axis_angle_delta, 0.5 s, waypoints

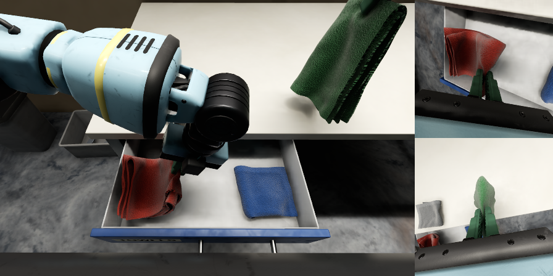R 580 -276 1063, 37 0 -93, 1 -100 0, 8. L 395 61 819, 0 40 -92, -1 -92 -40, 8. Base. Head 0 56. Camera 213 0 1206, 56 0 -83, 0 -100 0

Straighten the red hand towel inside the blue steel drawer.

right position: 0.0 0.0 0.0; gripper: 0.4
left position: -0.1 -4.2 -4.8; rotation: 1.00 -0.03 -0.03 3.4; gripper: 0.4
base: 0.0 0.0 0.0
head: 0.1 0.0
